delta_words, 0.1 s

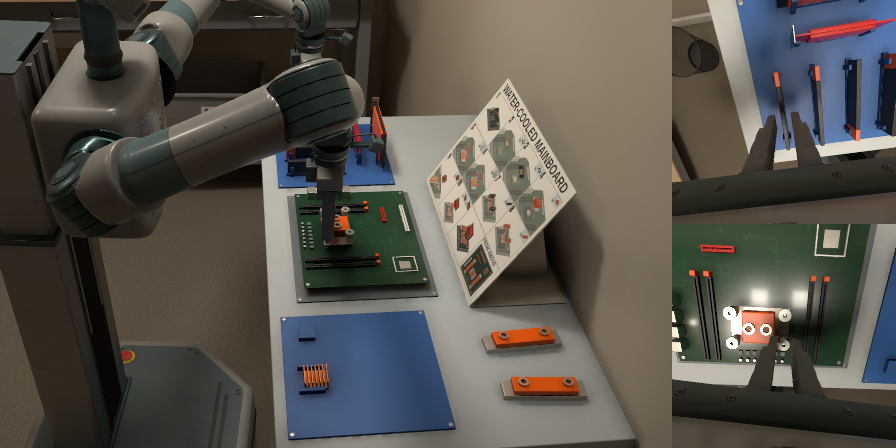R 16 943 1190, 0 100 -1, 0 -1 -100, 20. L -33 940 1654, 0 100 0, 10 0 -99, 23. Base. Camera 1863, 2 61 79, 100 -4 0

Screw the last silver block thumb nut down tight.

R right 1 ccw 32 L right 0 B500500500
